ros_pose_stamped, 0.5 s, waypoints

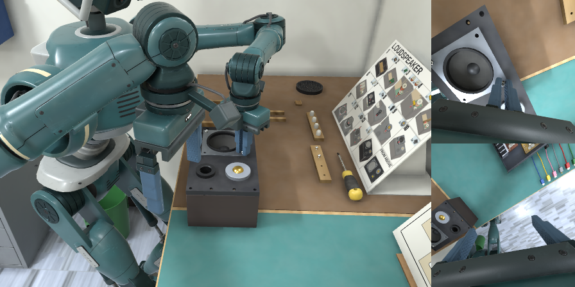R 381 -313 309, 0 0 -100, 0 -100 0, 110. L 375 31 130, 1 0 -100, 94 -33 1, 8. Base. Camera 591 -676 656, -31 76 -57, 93 38 0
right_pose: {position: {x: 0.3813, y: -0.3129, z: 0.3091}, orientation: {x: -1.000, y: 0.000, z: 0.001, w: 0.002}}
right_gripper: {position: 0.1100}
left_pose: {position: {x: 0.3746, y: 0.0315, z: 0.1301}, orientation: {x: 0.816, y: 0.578, z: 0.007, w: 0.002}}
left_gripper: {position: 0.0080}
base: {forward: 0.0000, left: 0.0000, turn_left: 0.000}

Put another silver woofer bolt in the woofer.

right_pose: {position: {x: 0.3816, y: -0.3128, z: 0.3090}, orientation: {x: -1.000, y: 0.000, z: 0.001, w: 0.002}}
left_pose: {position: {x: 0.3747, y: 0.0324, z: 0.1301}, orientation: {x: 0.932, y: 0.361, z: 0.004, w: 0.000}}
left_gripper: {position: 0.0000}
base: {forward: -0.0002, left: 0.0001, turn_left: 0.000}
